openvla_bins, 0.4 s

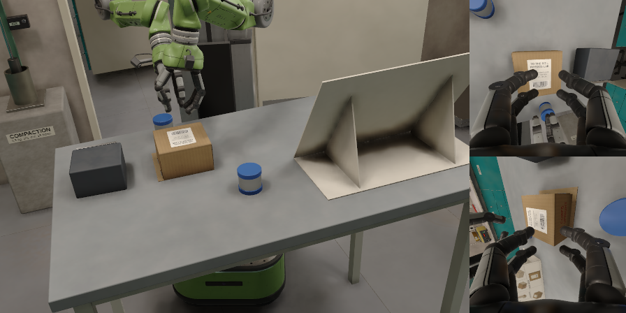R -158 -148 1236, 24 95 -19, -14 23 96, 40, tips 19 -28 146, 18 27 146, -18 28 146, -18 -28 146. L -136 -122 1125, -15 92 37, -96 -5 -28, 32, tips 19 24 146, 18 -24 147, -18 -24 146, -18 24 147. Base. Camera 635, -8 -85 -52

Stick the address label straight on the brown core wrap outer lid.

128 128 128 128 128 128 80 128 128 128 128 128 128 128 128 128 128 128 128 130 128 128 128 128 128 61 128 128 128 128 128 128 128 128 128 128 128 128 128 128 128
